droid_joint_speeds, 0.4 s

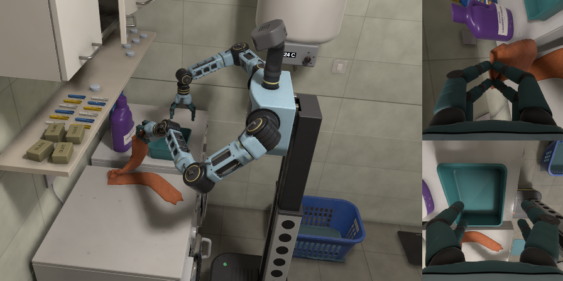R joints 92 74 -110 104 -94 72 30, 438 -376 1051, 0 0 -100, -100 0 0, 94, tips 19 -55 131, 19 55 131, -19 55 131, -19 -55 131. L joints 47 17 -66 92 19 -46 44, 582 -91 1111, 67 -53 -51, -50 19 -85, 0, tips 18 7 128, 19 -9 129, -19 -7 130, -19 7 130. Torso joints 886. Base. Camera 187 1386 2106, 5 -83 -56, -99 -9 6

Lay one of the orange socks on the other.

[0.00, 0.00, 0.00, 0.00, 0.00, 0.00, 0.00, 0.15, 0.000, 0.000, 0.000, 0.000, 0.000, 0.000, 0.000, 0.000, 0.000, 0.000, 0.000, 0.000, 0.05, -0.08, -0.19, -0.17, 0.26, -0.15, -0.29, 1.00, 0.000, 0.000, 0.000, 0.000, 0.000, 0.000, 0.000, 0.000, 0.000, 0.000, 0.000, 0.000, 0.000, 0.000, 0.000, 0.000]
